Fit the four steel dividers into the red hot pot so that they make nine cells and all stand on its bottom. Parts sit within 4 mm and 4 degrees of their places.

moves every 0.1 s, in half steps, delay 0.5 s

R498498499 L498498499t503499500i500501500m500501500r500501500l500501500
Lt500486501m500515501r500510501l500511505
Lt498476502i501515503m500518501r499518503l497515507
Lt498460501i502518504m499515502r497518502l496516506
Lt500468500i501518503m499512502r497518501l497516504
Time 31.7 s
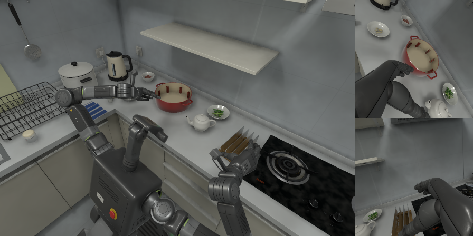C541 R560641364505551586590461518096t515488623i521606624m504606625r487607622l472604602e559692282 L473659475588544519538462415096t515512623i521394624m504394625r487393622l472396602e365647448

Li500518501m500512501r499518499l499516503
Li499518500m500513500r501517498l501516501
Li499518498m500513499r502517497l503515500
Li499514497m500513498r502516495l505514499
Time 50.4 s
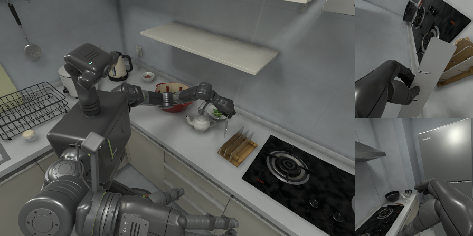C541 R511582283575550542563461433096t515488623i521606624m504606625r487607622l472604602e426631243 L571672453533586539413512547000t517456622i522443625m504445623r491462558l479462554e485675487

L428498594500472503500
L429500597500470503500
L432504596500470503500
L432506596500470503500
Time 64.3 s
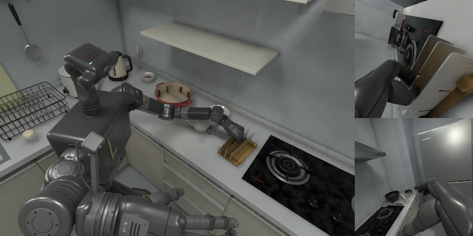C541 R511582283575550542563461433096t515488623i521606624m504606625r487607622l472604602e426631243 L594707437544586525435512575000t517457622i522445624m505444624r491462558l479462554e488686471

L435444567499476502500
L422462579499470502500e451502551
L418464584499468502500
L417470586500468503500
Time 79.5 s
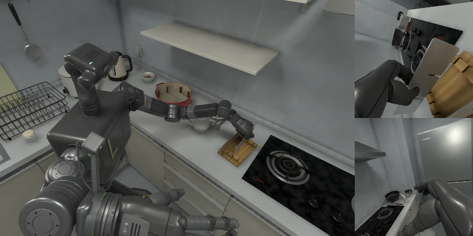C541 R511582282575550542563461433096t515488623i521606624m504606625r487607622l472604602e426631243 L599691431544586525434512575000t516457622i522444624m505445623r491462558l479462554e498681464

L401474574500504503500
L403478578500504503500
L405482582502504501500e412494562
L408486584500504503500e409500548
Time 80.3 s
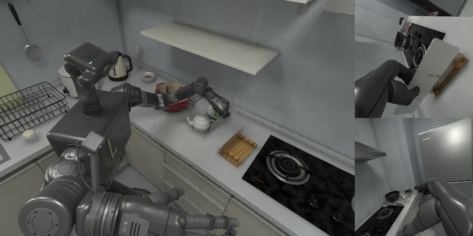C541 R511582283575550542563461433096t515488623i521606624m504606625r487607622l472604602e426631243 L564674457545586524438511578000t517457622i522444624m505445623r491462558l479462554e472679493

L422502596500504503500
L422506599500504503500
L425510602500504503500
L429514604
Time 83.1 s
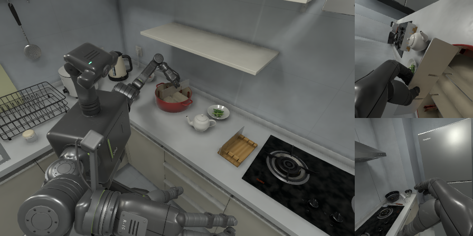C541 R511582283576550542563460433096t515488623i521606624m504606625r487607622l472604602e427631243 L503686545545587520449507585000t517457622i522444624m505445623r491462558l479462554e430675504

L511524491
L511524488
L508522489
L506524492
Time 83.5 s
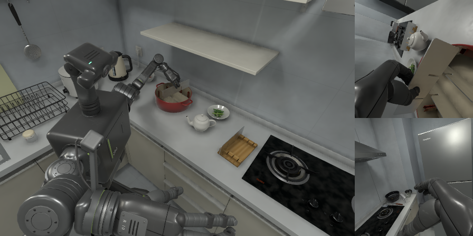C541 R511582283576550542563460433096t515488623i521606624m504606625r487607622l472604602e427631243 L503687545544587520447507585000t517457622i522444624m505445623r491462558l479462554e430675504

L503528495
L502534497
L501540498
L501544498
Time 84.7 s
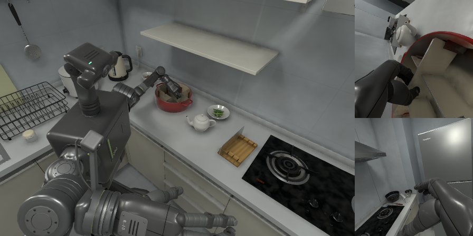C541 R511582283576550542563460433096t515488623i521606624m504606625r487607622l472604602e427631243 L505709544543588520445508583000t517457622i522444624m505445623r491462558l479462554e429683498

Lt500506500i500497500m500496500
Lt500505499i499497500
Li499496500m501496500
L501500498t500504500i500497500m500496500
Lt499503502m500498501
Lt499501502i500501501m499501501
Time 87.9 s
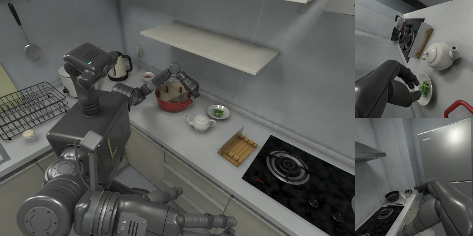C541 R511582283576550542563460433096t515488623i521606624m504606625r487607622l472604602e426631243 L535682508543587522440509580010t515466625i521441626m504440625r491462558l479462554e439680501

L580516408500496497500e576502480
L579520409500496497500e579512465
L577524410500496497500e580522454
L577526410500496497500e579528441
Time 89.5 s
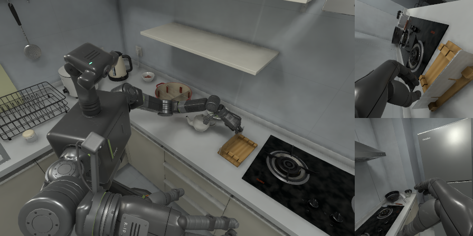C541 R511582282576550542563461433096t515488623i521606624m504606625r487607622l472604602e426631243 L588694442545586525434512574010t515466625i521441626m504440625r491462558l479462554e487684477

hold
hold
hold
L499518502
L500538500499498502500
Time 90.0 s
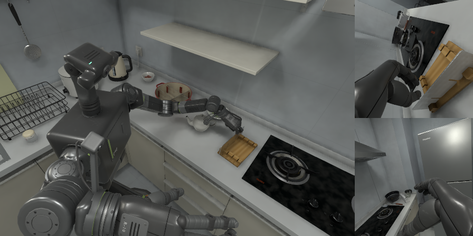C541 R511582283576550542563461433096t515488623i521606624m504606625r487607622l472604602e426631243 L588695442545586525434512575010t515466625i521441626m504440625r491462558l479462554e486684477

L500552500
L500550500
L499550502
L499544502
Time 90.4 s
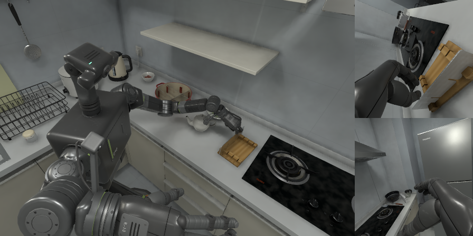C541 R511582283576550542563461433096t515488623i521606624m504606625r487607622l472604602e426631243 L588695443545586525434512575010t515466625i521441626m504440625r491462558l479462554e486684477

L499526502
L500510500
hold
hold
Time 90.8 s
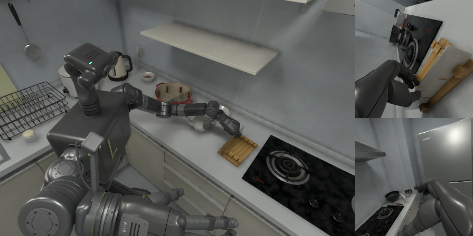C541 R511582282576550542563461433096t515488623i521606624m504606625r487607622l472604602e426631243 L588706443544586525434512574010t515466625i521441626m504440625r491462558l479462554e483687476

hold
hold
hold
L500496500
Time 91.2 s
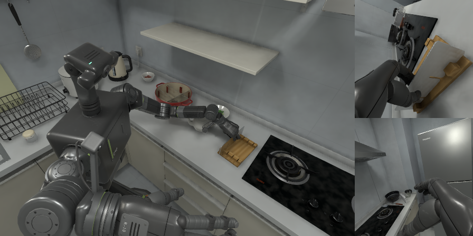C541 R511582283576550542563461433096t515488623i521606624m504606625r487607622l472604602e426631243 L588710443544586525434512574010t515466625i521441626m504440625r491462558l479462554e482688476

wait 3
Lt501489498i500504499m500505499
Lt503483494i500507498m500507497
Lt503483493i500507497m500507496
Lt503483492i499507497m501507496
Lt502483492i499507497
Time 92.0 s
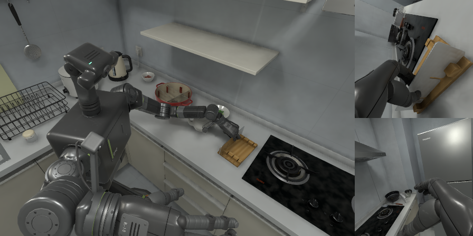C541 R511582282576550542563461433096t515488623i521606624m504606625r487607622l472604602e426631243 L588709443544586525434512574010t515466625i521441626m504440625r491462558l479462554e482688475

hold
hold
hold
Lt501484492
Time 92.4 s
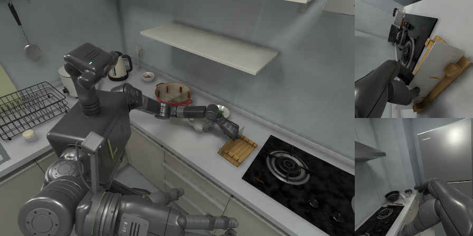C541 R511582283576550542563461433096t515488623i521606624m504606625r487607622l472604602e426631243 L588709443544586525434512574000t517457622i522445624m504444624r491462558l479462554e482688475

hold
hold
L500470500
L500440500
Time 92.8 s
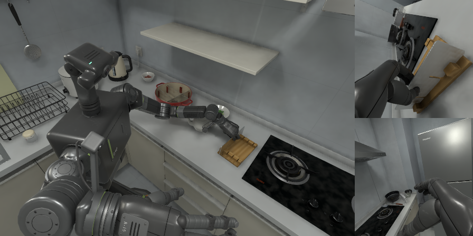C541 R511582283576550542563461433096t515488623i521606624m504606625r487607622l472604602e426631243 L588709443544586525434512574000t517457622i521444624m505444624r491462558l479462554e482688476

L500412500
L496402502
L487396505
L473400510e513474516
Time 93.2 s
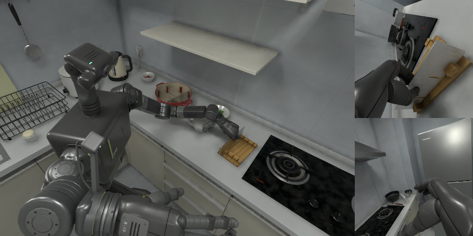C541 R511582283576550542563461433096t515488623i521606624m504606625r487607622l472604602e426631243 L588709443544586525434512574000t516457622i521444624m505444624r491462558l479462554e482688476

L442426523500502500500
L412448533502504501500
L391464543
L385468544502504501500
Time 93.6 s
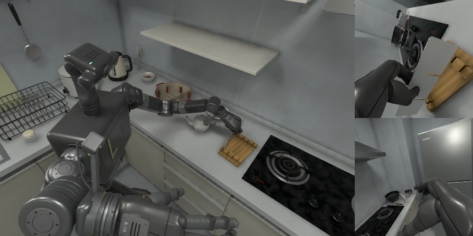C541 R511582283576550542563461433096t515488623i521606624m504606625r487607622l472604602e426631243 L587691443544586525434512574000t517456621i521443625m505445623r491462558l479462554e487682478

L386472546e410490564
L389474549500504503500e407490554
L393478554500504503500e403496544
L395480561500504503500e403506529
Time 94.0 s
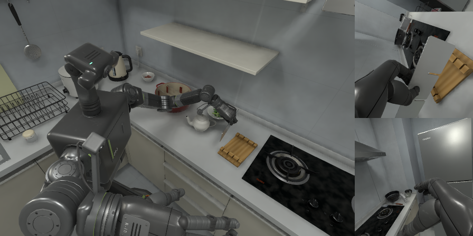C541 R511582283575550542563461433096t515488623i521606624m504606625r487607622l472604602e426631243 L573679448544586525435512575000t517456621i521443625m505445623r491462558l479462554e480679487

L398486567500504503500
L403488574500504503500
L407490579502504501500
L411492584502504501500
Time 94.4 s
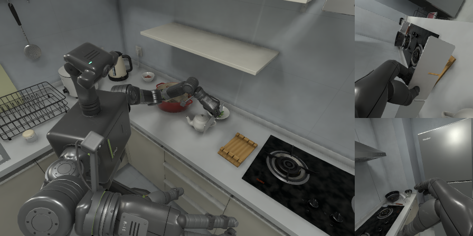C541 R511582283576550542563461433096t515488623i521606624m504606625r487607622l472604602e426631243 L554675456545586524437511577000t517456621i521443625m505445623r491462558l479462554e467678496

L416496587500504503500
L420500592502504504500
L424504596
L429506599500504503500
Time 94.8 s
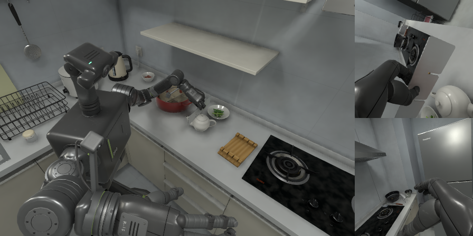C541 R511582283576550542563461433096t515488623i521606624m504606625r487607622l472604602e426631243 L535672470545586523439511579000t517456621i521443625m505445623r491462558l479462554e448681499

L433510605500504503500
L438512608500504503500e452484505
L444514610502504501500e449472513
L450516612502504501500e445458522
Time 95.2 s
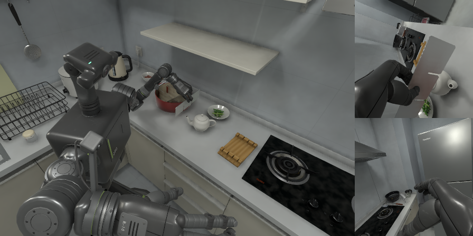C541 R511582283576550542563461433096t515488623i521606624m504606625r487607622l472604602e426631243 L518671487545586522441510580000t517456621i521443625m505445623r491462558l479462554e435687495

L458520610e464462523
L464522612502502504500
L470524614503504502500
L473524614502504501500e496448534
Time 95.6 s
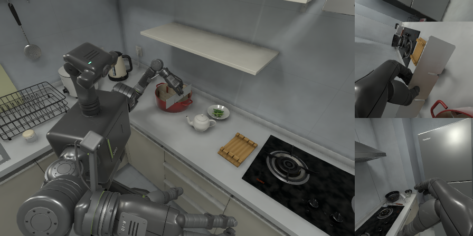C541 R511582283576550542563461433096t515488623i521606624m504606625r487607622l472604602e426631243 L505674507545587521444509582000t517456621i521443625m505445623r491462558l479462554e427687494

L476526613502502501500e499442536
L477524611502502501500
L481522592502502501500
L487516570
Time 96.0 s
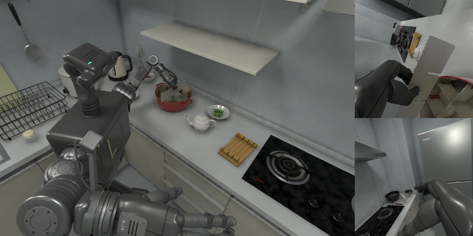C541 R511582283576550542563460433096t515488623i521606624m504606625r487607622l472604602e427631243 L497678529545587521446508584000t517456621i521443625m505445623r491462558l479462554e420680498

L493506537
hold
L501496498
L502496497502500501500
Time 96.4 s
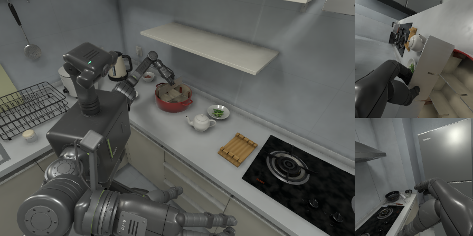C541 R511582283576550542563460433096t515488623i521606624m504606625r487607622l472604602e426631243 L492684551546587519448508585000t517456621i521443625m505445623r491462558l479462554e421670505

hold
L503496500498504499500
L503498502492510497500
L503502502491512496500
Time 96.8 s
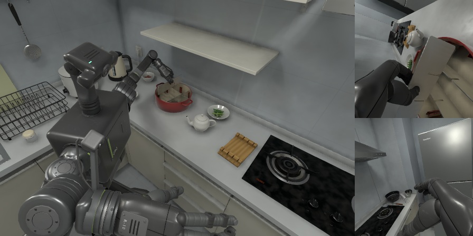C541 R511582283576550542563460433096t515488623i521606624m504606625r487607622l472604602e426631243 L491685558545587520448508585000t517456621i521443625m505445623r491462558l479462554e425665508

L503512500492510497500
L500520500496506499500
L495524504
L493524507
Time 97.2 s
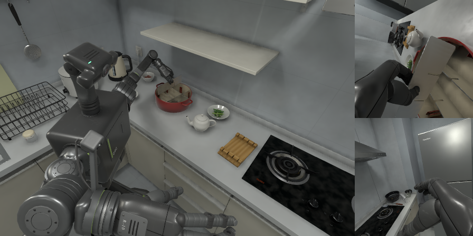C541 R511582283576550542563460433096t515488623i521606624m504606625r487607622l472604602e426631243 L491686558546587518450508586000t517456621i521443625m505445623r491462558l479462554e425665508

L491524509500500500500
L494524505
L498524503
L501530498
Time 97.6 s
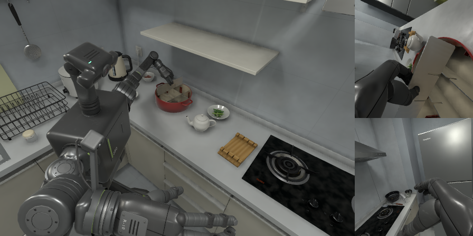C541 R511582283576550542563460433096t515488623i521606624m504606625r487607622l472604602e426631243 L491690559548587511455514588000t517456621i521443625m505445623r491462558l479462554e429663510

L501536498
L500542497
L500546497
L500548497
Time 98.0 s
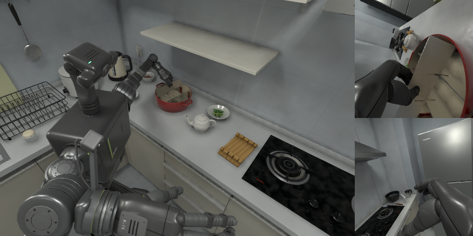C541 R511582283576550542563460433096t515488623i521606624m504606625r487607622l472604602e426631243 L490695561548587511455514588000t517456621i521443625m505445623r491462558l479462554e430663510

L501546498
L501532498
L501514498
hold
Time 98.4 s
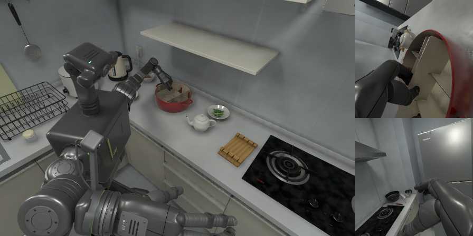C541 R511582283576550542563460433096t515488623i521606624m504606625r487607622l472604602e426631243 L490704561548587511455514588000t517456621i521443625m505445623r491462558l479462554e431666509

hold
hold
Lt501493497i500502499m500499500
Lt499506500i500497500m500496500
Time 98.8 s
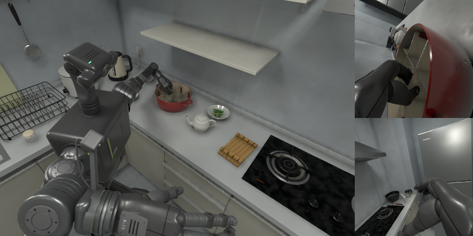C541 R511582283576550542563460433096t515488623i521606624m504606625r487607622l472604602e426631243 L490711561548587511455514588000t517456621i521443625m505445623r491462558l479462554e433667508

Lt500505499i500497500m501496500
Li499497500m501496500
L502500497t499504501i500499500m500498500
Lt499503502i500501500m499500501
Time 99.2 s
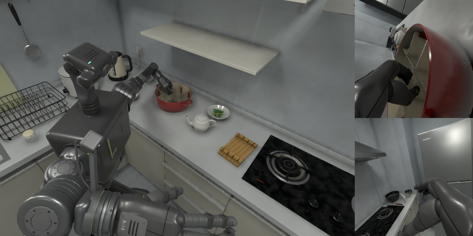C541 R511582283576550542563461433096t515488623i521606624m504606625r487607622l472604602e426631243 L490711561548587511455514588000t517456621i521443625m505445623r491462558l479462554e433667508

hold
L503496500t499502502m499501501
Lt499502502
Lt499502502
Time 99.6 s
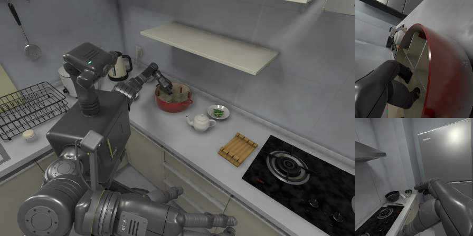C541 R511582283576550542563460433096t515488623i521606624m504606625r487607622l472604602e426631243 L490711561548587511455514588006t517460620i521439625m506440623r491462558l479462554e433667508

Lm500500501
hold
hold
hold
hold
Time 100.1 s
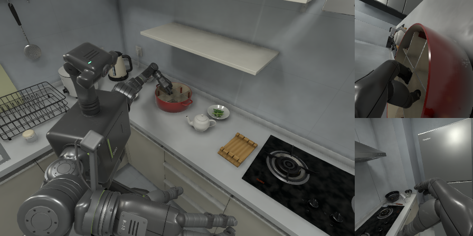C541 R511582283576550542563460433096t515488623i521606624m504606625r487607622l472604602e426631243 L490712561548587511455514588009t515465624i521440625m504440625r491462558l479462554e433667508

L502498497
hold
L502498497
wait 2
L501470498t500506500i500495501m500495500r500504531l502503525
L500440497t500511500i500490501m500489500r497470562l497481551
L497412493t500515499i500485500m500485499r496460555l492458549e474482506
L493404485t500516500i500485500m500485500r497455526l493459525e466484503
L485408462t500511500r500479504l498477505e444496492
L475422438r500491501l500490500e426510479
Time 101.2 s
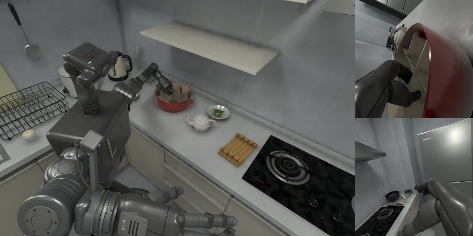C541 R511582283576550542563460433096t515488623i521606624m504606625r487607622l472604602e426631243 L490712560548587511455514588010t515466625i521440625m504440626r491462558l479462554e433667508

L466440420l499493500e421526466
L464450413e430532460
L468464421
L475474438
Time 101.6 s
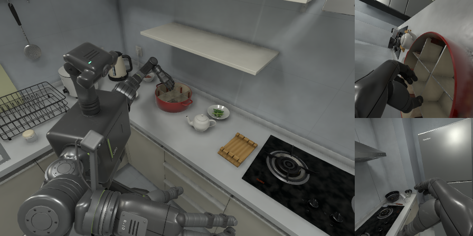C541 R511582283576550542563460433096t515488623i521606624m504606625r487607622l472604602e426631243 L489697560548587511455514588041t515481624i521425626m504425625r487428621l473429609e428665509

L487486464
L496494485
hold
hold
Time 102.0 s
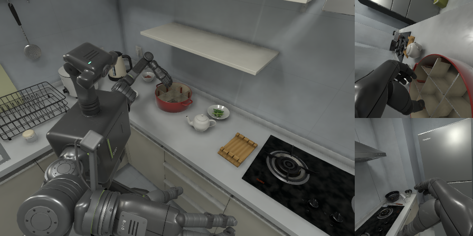C541 R511582283576550542563460433096t515488623i521606624m504606625r487607622l472604602e426631243 L483685546548587512455513588052t515487625i521420626m504420626r487419622l473418609e414669504

hold
hold
hold
hold
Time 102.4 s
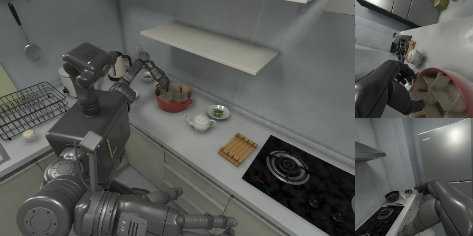C541 R511582283576550542563461433096t515488623i521606624m504606625r487607622l472604602e426631243 L479681538548587511455513588052t515487625i521420626m504420626r487419622l472417609e409672500

hold
hold
hold
hold
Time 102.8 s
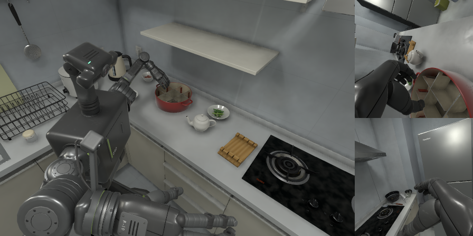C541 R511582283576550542563461433096t515488623i521606624m504606625r487607622l472604602e426631243 L479681538548587511455514588052t515487625i521420626m504420626r487419622l472417609e409672500

hold
hold
hold
hold
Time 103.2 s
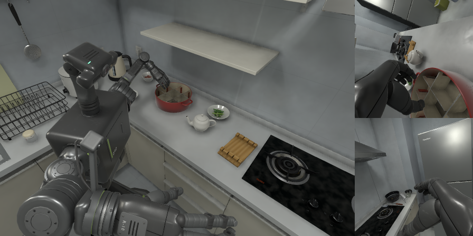C541 R511582283576550542563461433096t515488623i521606624m504606625r487607622l472604602e426631243 L479681538548587511455514588052t515487625i521420626m504420626r487419622l472417609e409672500

done
